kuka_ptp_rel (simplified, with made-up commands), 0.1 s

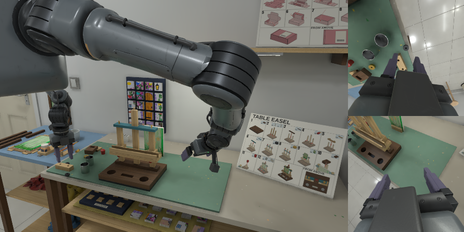R joints 59 65 -94 96 -23 16 50, 487 -238 204, 28 68 -68, 93 -38 0, 94. L joints 49 70 -109 125 -44 -42 35, 184 303 102, -1 0 -100, -100 8 1, 44. Torso joints 605. Base. Camera -152 -757 605, 68 68 -29, 71 -71 0

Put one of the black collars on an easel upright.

R: PTP_REL {A1 -0.03, A2 -0.05, A3 0.00, A4 -0.01, A5 0.04, A6 -0.03, A7 0.02}
L: PTP_REL {A1 -1.46, A2 -1.36, A3 -0.30, A4 -2.66, A5 2.64, A6 0.30, A7 -1.94}
